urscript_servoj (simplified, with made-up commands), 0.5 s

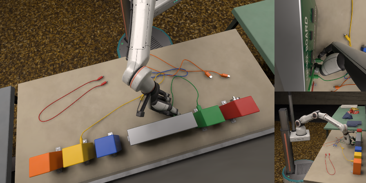R joints 44 58 54 11 78 65, 741 -406 883, 75 54 -38, -31 -23 -92, 9, tips 36 56 174, 32 112 182, 9 61 105, -14 57 94, -30 56 84. Torso joints 479. Base. Camera 742 -599 1510, -28 16 -94, 60 80 -4
servoj([0.7650, 1.0108, 0.9371, 0.1911, 1.3607, 1.1344])
rq_move(237)
set_thumb([0.036, 0.056, 0.174])
set_index([0.032, 0.112, 0.182])
set_middle([0.009, 0.061, 0.105])
set_ring([-0.014, 0.057, 0.094])
set_little([-0.030, 0.056, 0.084])
set_torso([0.479])
set_base([0.000, 0.000, 0.0000])

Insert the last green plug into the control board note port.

servoj([0.7943, 1.0228, 0.9042, 0.1720, 1.3975, 1.1104])
rq_move(255)
set_thumb([0.048, 0.069, 0.168])
set_middle([0.009, 0.062, 0.105])
set_little([-0.030, 0.056, 0.085])
set_base([0.000, 0.000, -0.0007])
